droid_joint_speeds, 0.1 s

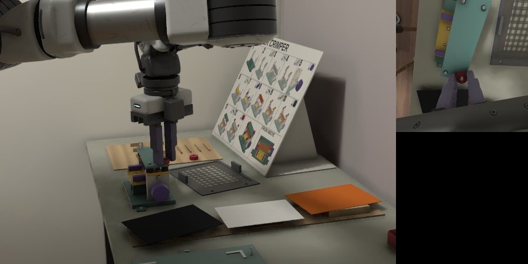R joints 26 96 -100 136 -93 78 -16, 494 221 817, 0 1 -100, 81 58 0, 19. Torso joints 603. Base. Camera 429 -958 1191, 10 96 -27, 99 -12 -3

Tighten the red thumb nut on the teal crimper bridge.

[0.00, -0.02, 0.01, 0.01, -0.02, 0.04, 2.09, 0.92, 0.000, 0.000, 0.000, 0.00]
